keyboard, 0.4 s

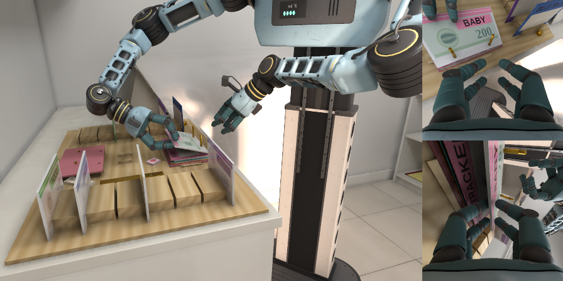R -112 277 768, 86 51 -4, 51 -84 17, 7, tips 19 -11 130, 19 12 130, -19 11 131, -19 -12 131. L 26 254 839, -62 71 32, 20 -25 95, 19, tips 19 18 131, 19 -18 131, -19 -18 131, -19 18 131. Base. Camera 1140, -1 34 94, 100 2 0

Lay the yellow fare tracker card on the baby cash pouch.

R> a33 r29 w14 k4 j10 z8 index 0 0 1
